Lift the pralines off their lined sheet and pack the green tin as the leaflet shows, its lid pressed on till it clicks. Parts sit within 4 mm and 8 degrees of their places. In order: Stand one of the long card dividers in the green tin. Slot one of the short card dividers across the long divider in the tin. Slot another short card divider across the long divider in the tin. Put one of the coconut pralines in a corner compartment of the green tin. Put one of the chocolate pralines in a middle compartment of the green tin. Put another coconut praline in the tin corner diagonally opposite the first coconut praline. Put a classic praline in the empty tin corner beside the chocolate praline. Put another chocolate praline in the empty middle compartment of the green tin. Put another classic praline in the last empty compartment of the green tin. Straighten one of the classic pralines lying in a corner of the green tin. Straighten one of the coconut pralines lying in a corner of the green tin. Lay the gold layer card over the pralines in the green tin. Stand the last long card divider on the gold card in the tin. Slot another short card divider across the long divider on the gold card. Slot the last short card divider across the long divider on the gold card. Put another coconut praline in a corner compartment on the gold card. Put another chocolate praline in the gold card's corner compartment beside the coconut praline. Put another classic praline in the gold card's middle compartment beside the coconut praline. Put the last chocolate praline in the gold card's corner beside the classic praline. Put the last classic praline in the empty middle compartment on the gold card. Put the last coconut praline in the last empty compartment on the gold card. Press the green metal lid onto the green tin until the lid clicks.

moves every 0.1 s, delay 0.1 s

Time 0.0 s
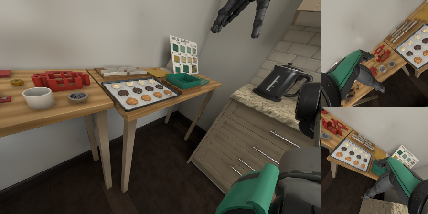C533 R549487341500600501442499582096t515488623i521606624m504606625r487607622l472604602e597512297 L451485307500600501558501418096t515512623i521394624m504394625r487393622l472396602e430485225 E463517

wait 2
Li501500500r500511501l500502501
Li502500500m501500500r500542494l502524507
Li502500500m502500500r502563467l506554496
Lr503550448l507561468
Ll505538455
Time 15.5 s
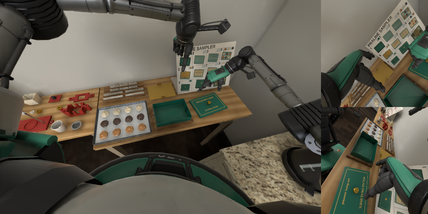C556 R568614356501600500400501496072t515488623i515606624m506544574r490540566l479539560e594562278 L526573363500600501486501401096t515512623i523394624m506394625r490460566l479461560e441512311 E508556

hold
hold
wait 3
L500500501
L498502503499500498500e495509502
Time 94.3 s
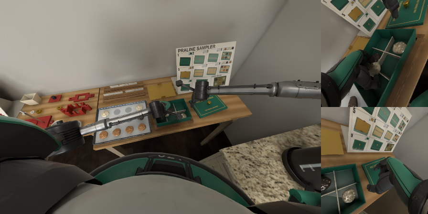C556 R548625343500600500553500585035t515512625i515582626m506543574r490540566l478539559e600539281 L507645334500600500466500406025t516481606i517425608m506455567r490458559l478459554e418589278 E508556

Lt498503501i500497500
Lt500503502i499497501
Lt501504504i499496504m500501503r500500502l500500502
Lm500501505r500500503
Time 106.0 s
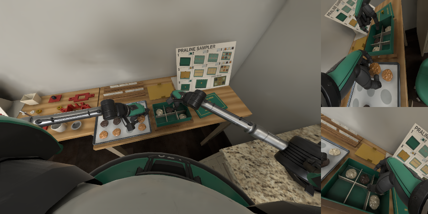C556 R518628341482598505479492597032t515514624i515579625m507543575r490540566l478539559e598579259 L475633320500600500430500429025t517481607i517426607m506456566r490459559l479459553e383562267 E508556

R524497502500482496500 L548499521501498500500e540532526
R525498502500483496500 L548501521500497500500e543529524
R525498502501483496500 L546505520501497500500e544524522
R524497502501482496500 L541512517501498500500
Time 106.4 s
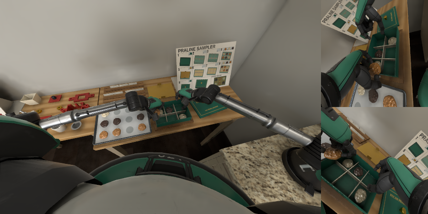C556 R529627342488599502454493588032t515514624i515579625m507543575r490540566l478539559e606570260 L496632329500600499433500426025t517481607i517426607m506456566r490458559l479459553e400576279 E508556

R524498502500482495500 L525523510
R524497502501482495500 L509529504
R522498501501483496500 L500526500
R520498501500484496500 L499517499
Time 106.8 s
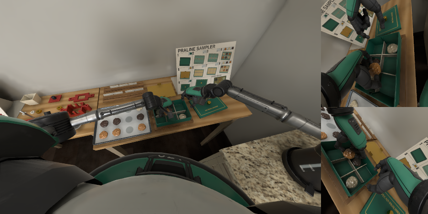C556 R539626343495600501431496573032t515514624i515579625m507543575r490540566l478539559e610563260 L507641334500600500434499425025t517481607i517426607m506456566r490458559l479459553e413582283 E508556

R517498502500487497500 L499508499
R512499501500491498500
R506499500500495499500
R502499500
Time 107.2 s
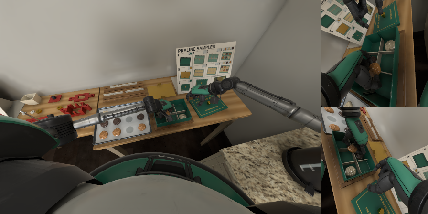C556 R547626343499600500419499558032t515514624i515579625m507543575r490540566l478539559e611561260 L508645334500600500434500425025t517481607i517426607m506456566r490458559l479459553e414584282 E508556

L499500500t499497499i500502500
hold
hold
hold
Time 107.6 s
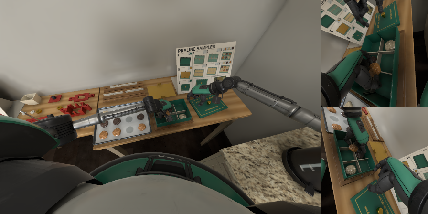C556 R548625343499600501418499557032t515514624i515579625m507543575r490540566l478539559e611561260 L507645334500600500434500425024t517481607i517426607m506456566r490458559l479459553e414584282 E508556

hold
Rt500496500i500503500 L500500500t500499500i500502500
Lt500499500i500501500
Rt500497500i500503500 Lt500501500i500499500
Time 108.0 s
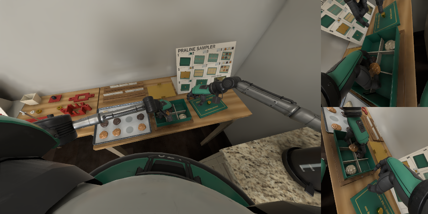C556 R548625343499600500418499557033t515514624i515580625m507543575r490540566l478539559e611561260 L507645334500600500434500425024t516480607i516426607m506456566r490458559l479459553e414584282 E508556

Lt498502500i500498500
Lt498503501i500497500
Lt500503501i500497500
Lt500505504i499495504m500500502r500500502l500500502
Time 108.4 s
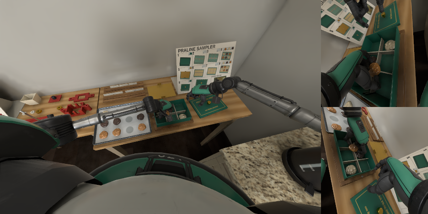C556 R548625343499600500418499557037t515511624i515583625m507543575r490540566l478539559e611561260 L507645334500600500434500425028t515483607i516423607m506456566r490458559l479459553e414584282 E508556

Lm500500505l500500503
Lm500500506
Lm500500505r500500502
Li500500501l500500502
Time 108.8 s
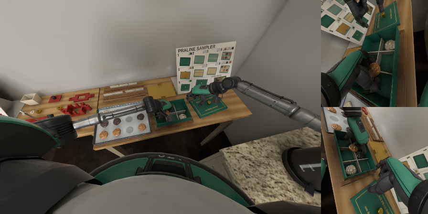C556 R548625343499600500418499557037t515511624i515583625m507543575r490540566l478539559e611561260 L507645334500600500434500425035t515487611i515419611m506456572r490458561l478459556e414584282 E508556

Lr500500502
L500495500m500500501r500500502
L500485500r500500502l500501501
R495501499501500499500 L496475500500499500500
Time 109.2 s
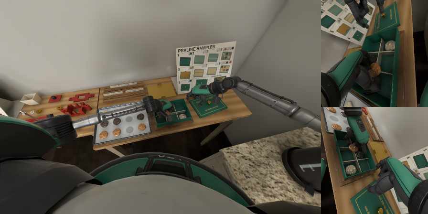C556 R548625343499600500418499557037t515511624i515583625m507543575r490540566l478539559e611561260 L507644334500600500434500425035t515487611i515419612m506456574r490458564l478459558e413584282 E508556

R484503496503500498500 L485469499500498500500r500501501
R471504493505500497500 L473471498500497500500r500501501l501501501
R459506490507500496500 L459483497500496500500
R451508487508499495500e487510510 L451497496499495500500
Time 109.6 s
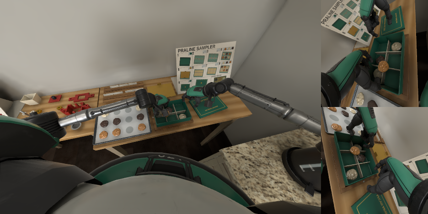C556 R539627342503600506418499557037t515511624i515583625m507543575r490540566l478539559e609562261 L499632334500600501437501423035t515487611i515419612m506456574r490459565l479460559e406579281 E508556

R448508486508499495500 L448504496499495500500r500500501
R454507488508500495500 L451510496499495500500e468477481
R465506491507500496500 L457519496500494501500e476481483
R478503495505500498500 L465524497500495501500e484489485
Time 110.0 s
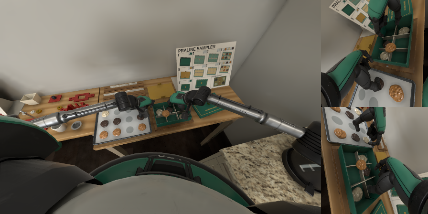C556 R519631337510598517417499556037t515511624i515583625m507543575r490540566l478539559e603568265 L478635332500600500443501418035t515487611i515419612m506456574r490460566l479461559e391570273 E508556

R490501498502500499500 L476522498499496500500
L486516499
L494508499
hold
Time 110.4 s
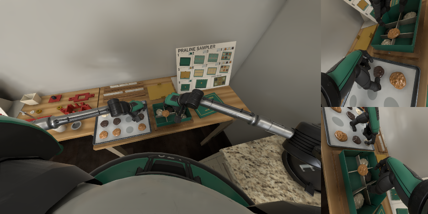C556 R515631336512597520417498556037t515511624i515583625m507543575r490540566l478539559e599571267 L468643332500600500447500415035t515487611i515419612m506456574r490460566l479461559e386567268 E508556

hold
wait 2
R490505497 L499508502
R481511495 L498517504501500500500
R478516494 L498519503
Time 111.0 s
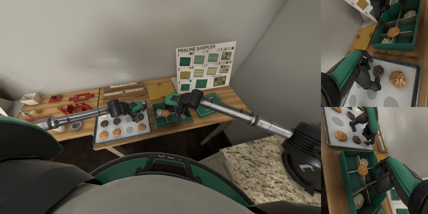C556 R512633335511597520417498556037t515511624i515583625m507543575r490540566l478539559e596573267 L468646332500600500447500415035t515487611i515419612m506456574r490460566l479461559e387569268 E508556

R480517496 L498516502
R488518498 L500509500
R496516501
R500510501 L500501499
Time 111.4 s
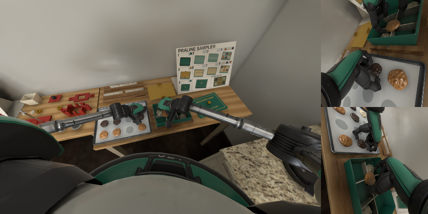C556 R506639334512597520417499556037t515511624i515583625m507543575r490540566l478539559e592577268 L467651333500600501447501415035t515487611i515419612m506456574r490460566l479461559e389571268 E508556

hold
R500500500
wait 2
Rt500506500i500494500 L500502500t502495496i501505496
Ri500489500
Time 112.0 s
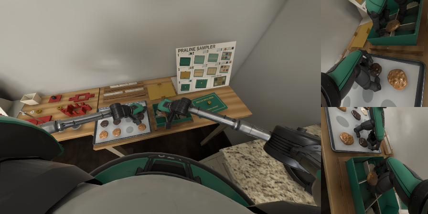C556 R505642334512597520417498556037t515511624i515583625m507543575r490540566l478539559e591578268 L467651333500600501447501415034t515487611i515419612m506456574r490460566l479461559e389571268 E508556

Ri500495500 L500502500t501496497
Rt500504500i500495500 L500501500t500496499i500503499
Rt500502500i500498500m500500499r500500499 L500501500t500495499i500505499
Rm500500498r500500498l501500498 L500501500i501505500
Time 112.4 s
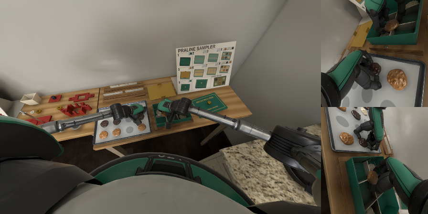C556 R505642334512597520417498556029t515515624i515576625m507543575r490540566l478539559e591578268 L467652333500600501447501415027t516482607i516424608m506456574r490460566l479461559e389571267 E508556

Rt500503500i500496500m500500497 L500501500t500499499i500502499
Rm500500497r500500498 Lt500498499i501503499m500500497r500500497l500500498
Rl500500499 Li500503499
R501499500 Lt500497499m500500497r500500497l500500497
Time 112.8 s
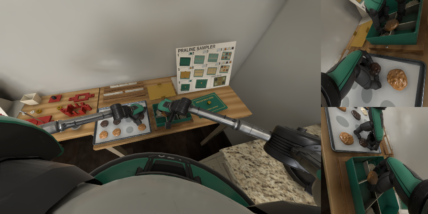C556 R505642334511597520417498556029t515515625i515575626m507543572r490540564l479539558e591578268 L467652333500600501447501415025t516481606i516425607m506456574r490459566l479461559e389571267 E508556

R504494502 Lm500500497r500500497
R509489505499499500500 Lm500500497l500499498
R520491512 L500497500m500500497r500500497l500499498
R533498518 L500493500
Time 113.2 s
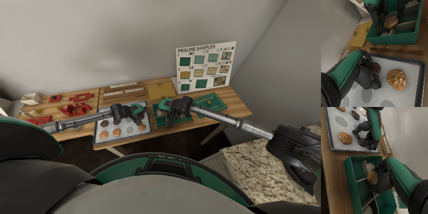C556 R507640335511597519417499556029t515515625i515575626m507543571r490540563l479539557e592576268 L467652333500600501447501415025t516481606i516425607m506456569r490460562l479460556e389571268 E508556

R539501521 L500489500
R540501522 L500488500i501504499m500500498r499499499l500500499
R533500518e512486500 L500486500
R523500512e508490501 L500484500
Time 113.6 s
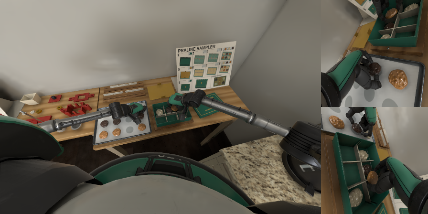C556 R522639344511598519417499555028t515515625i515575626m507543571r490540563l479539557e598571267 L467649333500600501447501415025t516481606i516425608m506456567r490459560l478460554e388569267 E508556

R511500506e504495500 L500489500
hold
R500500500
hold
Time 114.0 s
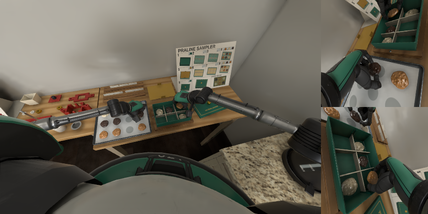C556 R529639347511598519417499555028t515515625i515575626m507543571r490540563l479539557e601568268 L467644333500600501447501415025t516481606i517425608m506456566r490459559l478460554e387567268 E508556

hold
hold
R499503500501500501500
R498507499
R498509499501501500500
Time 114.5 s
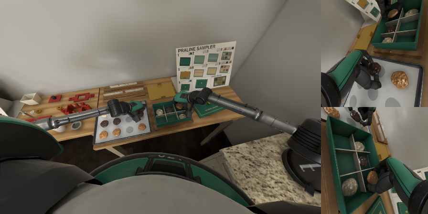C556 R529641347510597520417498555028t515515625i515575626m507543571r490540563l479539557e600568268 L467644333500600501447501415025t516481606i517425608m506456566r490459559l478460554e387567268 E508556

R499508500
hold
hold
R500500500
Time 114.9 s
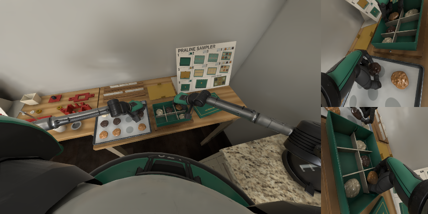C556 R528643347511597520417498556028t515515625i515575626m507543571r490540563l479539557e599570267 L467644333500600501447501415025t516481606i517425608m506456566r490459559l478460554e387568268 E508556

hold
hold
Ri500498500
Rt500501500i500499500
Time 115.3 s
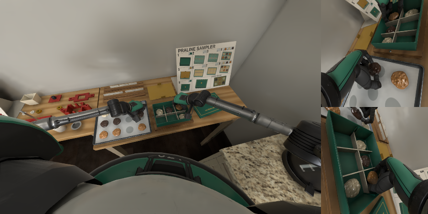C556 R528643347511597520417498556028t515515625i515575626m507543571r490540563l479539557e599570267 L467644333500600501447501415025t516481606i517425608m506456566r490459559l478460554e387568268 E508556

Rt500499500i500501500
Rt500498500i500501500
Rt500498500i500502500
hold
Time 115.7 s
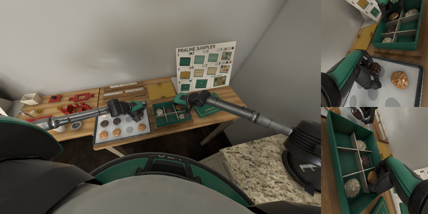C556 R528643347511597520417498556030t515514625i515576626m507543571r490540563l479539557e599570267 L467644333500600501447501415025t516481606i517425608m506456566r490459559l478460554e387568268 E508556

hold
Rt500498500
L501498500
L506492500500502501500
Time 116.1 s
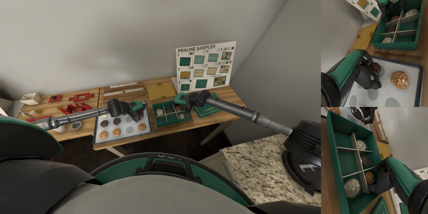C556 R528643347511597520417498556032t514514625i515577626m507543571r490540563l479539557e599570267 L467644333500600500447501415025t516481606i517425608m506456566r490459559l478460554e387567268 E508556

R500498499 L514485500500504500500
R499491498 L525478501500507500500
R499483497499500500500t501498500 L534476502500509500500
R500474498497499501500t501500500i500502500m500500501r500500501l500500501 L540479502499510500500
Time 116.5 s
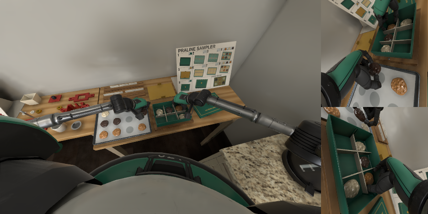C556 R528641347511597520417498556033t514513625i515577626m507543571r490540563l479539557e600570267 L475637333500600501441501419025t516481606i517425608m506456566r490459559l478460554e388568270 E508556

R504470499495498503500t500503500i500501500m500500502r500500502 L544485502499510500500
R518472498492498504500m500500503l500500502 L547492502500510500500e530514524
R532479496491498504500r500500502 L547498502500510500500e533513523
R538485494491498505500 L544508502500509500500e533514517
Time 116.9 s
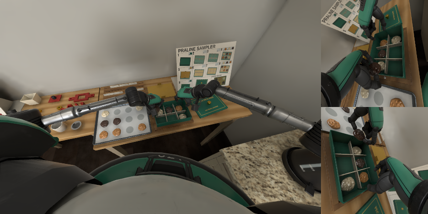C556 R533629345506599512416499554031t515515625i515578626m507543573r490540565l478539559e605564267 L495632334500600500429500429025t516481606i517425608m506456566r490459559l478460554e399573280 E508556

R538491494491498505500 L536517501500507500500e530514511
R531494495493498503500 L521524500e519512503
R521496497495499502500 L506526500501501499500
R510498499 L499522499
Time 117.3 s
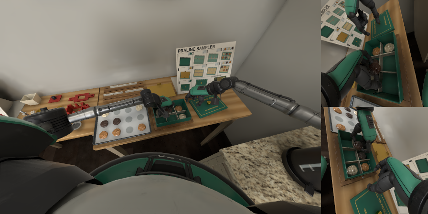C556 R547625342500600501414500551031t515515625i515578626m507543574r490540566l478539559e611558261 L507641334499600500423499436025t516481606i517425608m506456566r490459559l478460554e411580285 E508556

L498515499
R501500499 L499507500
hold
R501500500
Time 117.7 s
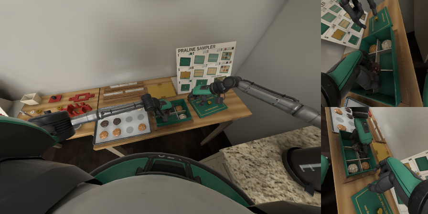C556 R548625342500600500414500551031t515515625i515578626m507543574r490540566l478539559e612558261 L507645334500600500423500436025t516481606i517425608m506456566r490459559l478460554e412581284 E508556

hold
hold
hold
hold
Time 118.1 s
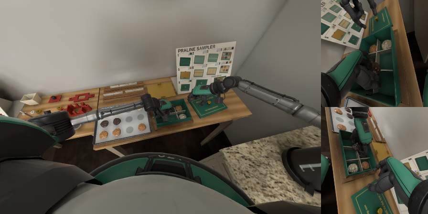C556 R548625342500600500414500552031t515515625i515578626m507543574r490540566l478539559e611558261 L507645334500600500423500436025t516481606i517425607m506456566r490459559l478460554e412581284 E508556

hold
L499500500
hold
hold
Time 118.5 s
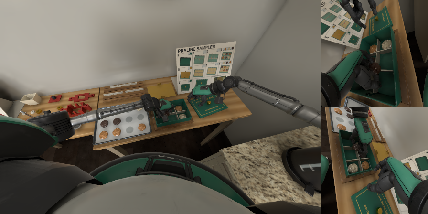C556 R548625342500600500414500552031t515515625i515578626m507543574r490540566l478539559e611558261 L507645334500600500423500436025t516481606i517425608m506456566r490459559l478460554e412581284 E508556

hold
Rt500496500i500504500 Lt500499500i500502499
Lt499500500i500501500
Lt499501500i500499500
Lt499502500i500498500
Lt499503501i500497500
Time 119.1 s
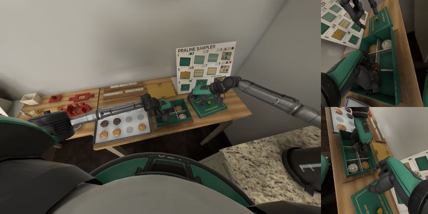C556 R548625342500600500414500552036t515511625i515582626m507543574r490540566l478539559e611558261 L507645334500600500423500436026t516482606i517425607m506456566r490459559l478460554e412581284 E508556

Lt500503502i499497501
Lt500504504i499496504m500500503r500500502l500500502
Li499497504m500500506r500501505l501502503
Lt500502502m500500506l501502503
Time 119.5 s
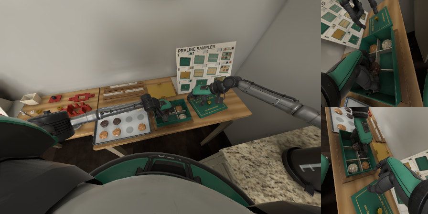C556 R548625342500600500414500552036t515511625i515582626m507543574r490540566l478539559e611558261 L507646334500600500423500436031t515485609i516421609m506456566r490459560l478460554e412581283 E508556

Lt500501501m500500505r500500504l501501503
Lr500500502
Lr500500502
L500494500l500500501
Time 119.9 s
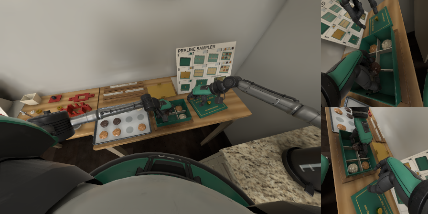C556 R548625342500600500414500552036t515511625i515582626m507543574r490540566l478539559e611558261 L507646334500600500423500436034t515487611i515419612m506456573r490460565l479461558e412581283 E508556

L500483500
R494501499499500501500 L495473497500499500500
R483503496497500502500 L485467491500498500500
R469505493494500504500 L472473484500498500500
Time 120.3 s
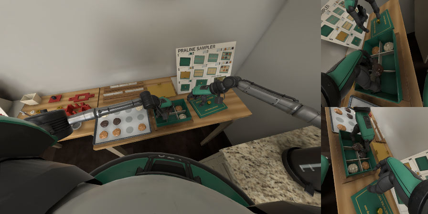C556 R546626342499600499414500552036t515511625i515582626m507543574r490540566l478539559e610559262 L505637333500600500424500435034t516487611i515419612m506456574r490460566l478461559e407578283 E508556

R457507492492500505500 L461487478499497500500
R451508491491500506500 L455499474499496500500
R451508490491500506500e479511517 L453504473499495500500
R458507491492500506500e481509514 L457511474499495501500
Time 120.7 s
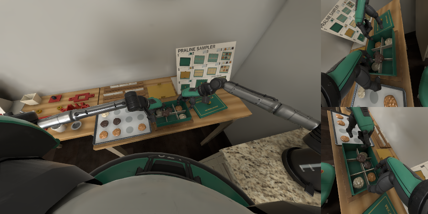C556 R528629338491599486414499551036t515511625i515582626m507543574r490540566l478539559e602564269 L489632324500600500428500431034t516487611i515419612m506456574r490460566l478461559e391570272 E508556

R468505494494500505500 L462520477500495501500
R481503496497501503500 L470524482500496500500
R492501498 L480522488499497500500
L490515493
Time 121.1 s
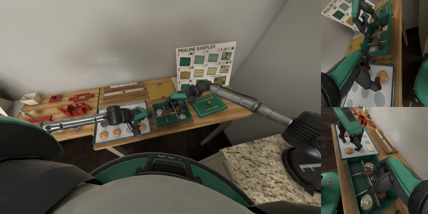C556 R516631335485597479415498552036t515511625i515582626m507543574r490540566l478539559e597567272 L473641315500600500433500426034t516487611i515419612m506456574r490460566l478461559e383564264 E508556

L496507497
R501500501
hold
hold
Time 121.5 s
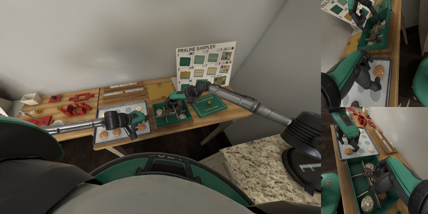C556 R515631335485597479415498552036t515511625i515582626m507543574r490540566l478539559e597567272 L471644314500600500433500426034t516487611i515419612m506456574r490460566l478461559e382564263 E508556

hold
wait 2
L501499501
hold
hold
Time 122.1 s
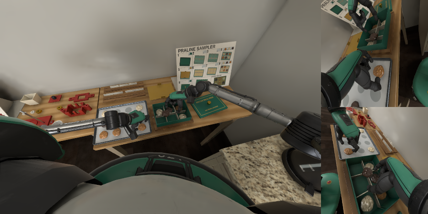C556 R515631335485597479415498552036t515511625i515582626m507543574r490540566l478539559e597567272 L472643314500600499433499426034t516487611i515419612m506456574r490460566l478461559e383564263 E508556

hold
R491505501 L499509502
R482512501 L498518503501500500500
R479516501499499500500 L498520503
R482518500 L499516501
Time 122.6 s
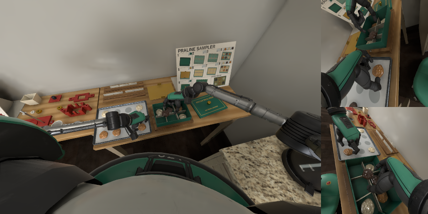C556 R512634335485597479415498552036t515511625i515582626m507543574r490540566l478539559e594568273 L471647315500600500433500426034t516487611i515419612m506456574r490460566l478461559e383566263 E508556

R488518498500500500500 L499509500
R494516497
R498509498
L500501500
